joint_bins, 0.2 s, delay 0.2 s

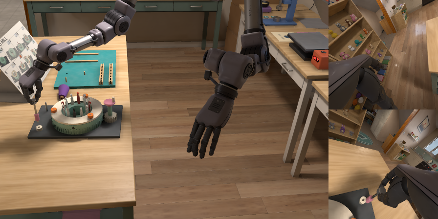R joints 28 10 56 9 -45 -1, 639 -373 155, 5 0 -100, 99 -9 5, 1, tips 14 36 124, 21 58 125, 5 45 62, -12 43 56, -28 40 51. L joints 24 25 91 24 -78 0, 593 425 327, 0 0 -100, -100 0 0, 96, tips 15 12 123, 26 -105 124, 5 -106 125, -16 -106 122, -40 -102 103. Torso joints 787. Base. Camera 1295 816 947, -66 -51 -55, -62 78 3

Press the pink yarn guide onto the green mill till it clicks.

127 128 129 128 128 128 0 129 128 129 128 128 128 128 128 128 128 128 128 128 128 128 128 128 128 128 128 128 255 128 128 128 128 128 128 128 128 128 128 128 128 128 128 128 128 128 128 128
